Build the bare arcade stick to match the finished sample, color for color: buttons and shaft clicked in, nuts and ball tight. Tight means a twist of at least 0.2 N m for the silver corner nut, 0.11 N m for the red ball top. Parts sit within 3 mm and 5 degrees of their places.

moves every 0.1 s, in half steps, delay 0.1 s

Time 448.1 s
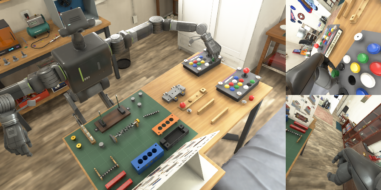C545 R360685364500600500537500407019t514523624i515571626m506543574r490541566l478539560e286668419 L599717541527596512459500591016t514475624i515433626m507455565r490458558l478459553e507667584

Lm500501505r500502503
Li500498500m500500506r500501506l501503503
L500498500t501500500m500500506l501502504
L500492500503498499500m500501504l500501502
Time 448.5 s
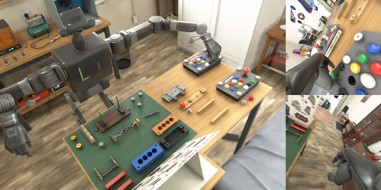C545 R360685364500600500537500407019t514523624i515571626m506543574r490541566l478539560e286668419 L599717541527596512459500591020t514477624i515429626m507456569r490460561l478460554e507667584

L499482497506498502500m499501503r500500502l500500502
L498474499511496505500r500500502l500500502
L497472505519494510500
L497476512524492511500r500500501l500500502
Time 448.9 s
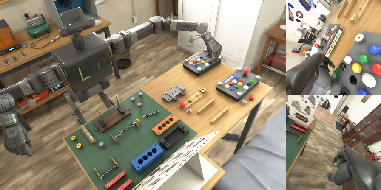C545 R360685364500600500537500407019t514523624i515571626m506543574r490541566l478539560e286668419 L599714541525595517458495591019t515477624i515429626m506457574r490460565l479461558e507667583

L495484518525490509500
L494498520521492509500
L494510513
L497518508
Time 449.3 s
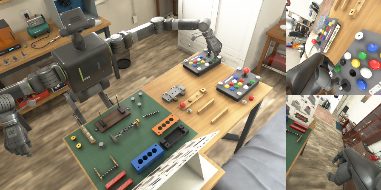C545 R360685364500600500537500407019t514523624i515571626m506543574r490541566l478539560e286668419 L598711545517593532454479586020t515477624i515428626m506457574r490460566l478461559e510666580

L497526508i500503499
L499530509
L499534509i501502500
L499532509
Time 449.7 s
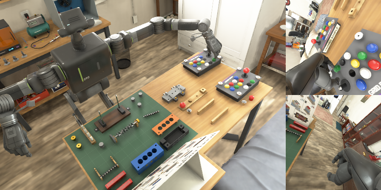C545 R359685364500600500537500407019t514523624i515571626m506543574r490541566l478539560e286668419 L597712545518593532453479586020t515477624i514428625m506457574r490460566l478461559e510666580

Li501501501
hold
hold
L498516513t500504500i502496501
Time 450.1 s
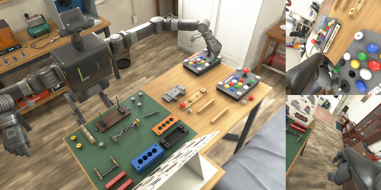C545 R359685364500600500537500407019t514523624i515571626m506543574r490541566l478539560e286668419 L598712545519593531453481586019t515477624i514430624m506457574r490460566l478461559e509666580

L499502512506500506500i502496502
L504484501494504501500t500503500i502496501
L511470488481508492500i501498501
L512464482472510488500i500499500
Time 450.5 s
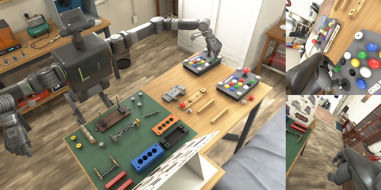C545 R360685364500600500537500407019t514523624i515571626m506543574r490541566l478539560e286668419 L598710545519594529454483587025t515481624i516425626m506457574r490460566l478461559e509666580

L508468484474510488500i499501499
L504480491484506492500
L501492496492502497500i499501500
hold
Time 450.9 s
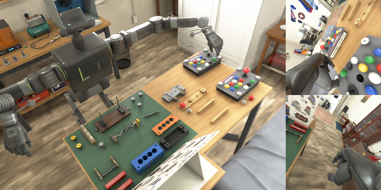C545 R360685364500600500537500407019t514523624i515571626m506543574r490541566l478539560e286668419 L600705542527595513458499591024t515481624i515426625m506457574r490460566l478461559e508666583

hold
hold
L503500499497490508500t500499500i500502499
L504502501493478514500t500495500i500506499m500500499r500500499l501500499
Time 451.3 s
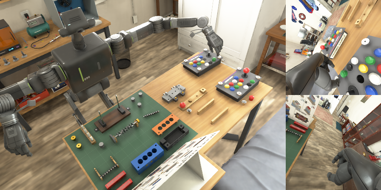C545 R360685364500600500537500407019t514523624i515571626m506543574r490541566l478539560e286668419 L600705542526596513458500591025t515481624i515425626m506457574r490460566l478461559e508666583

L506502502490472519500t500498500i500503500m500500501r500500501l501500500
L506502502488472518500t500499500i500501500r500500501
L506500502488472518500t500495499i500505499m500499499r500500499l500500499
L505500503487472516500t500499500i500501500m500499500r499500500l500500501
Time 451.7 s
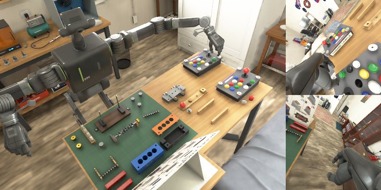C545 R360685364500600500537500407019t514523624i515571626m506543574r490541566l478539560e286668419 L601706542511599509442500581020t515478624i515429625m506457574r490460566l479461559e510666580

L503500502486472514500t500496500i500504500m500500499r500500499l500500499
L503500502486472514500t500501501i500499501m500500501r500500501l500500501
L503498502486472514500t500497500i500503500r500500499l500500499
L502498501484474513500t500502500i500499500r500500501l500500501
